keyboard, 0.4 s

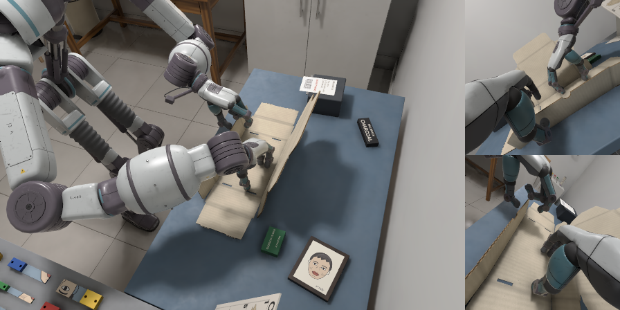R -3 858 621, 7 100 -4, 53 -1 85, 75, tips 21 11 153, 30 106 155, 6 105 154. L -46 819 777, 40 89 -22, -78 46 42, 33, tips 24 -22 137, 24 -95 140, 9 -54 93. Base. Camera 881, -6 78 63, 100 8 0

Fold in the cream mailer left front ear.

R> x15 thumb 1 0 1 L> d5 r8 w26 i7 e10 j9 z6 thumb 1 8 9 index -1 -9 8
